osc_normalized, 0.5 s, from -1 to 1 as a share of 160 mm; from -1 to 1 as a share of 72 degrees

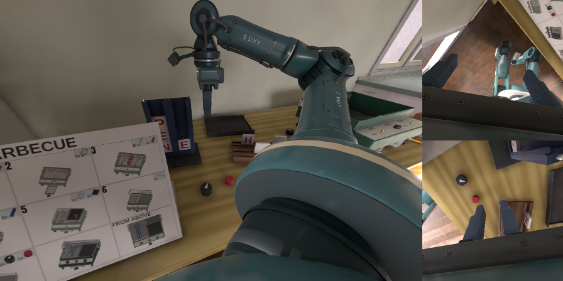R 361 -375 1015, 0 1 -100, 74 -67 0, 26. L 309 288 1110, 0 0 -100, 0 -100 0, 110. Base. Head -50 36. Camera 86 -67 1193, 52 -62 -59, -77 -64 0

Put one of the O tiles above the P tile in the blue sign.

[-0.267, -0.220, -0.141, -0.001, 0.002, -0.014, 0.54, 0.000, 0.000, 0.000, 0.000, 0.000, 0.000, -1.00, 0.000, 0.000, 0.000, 0.000, 0.000]
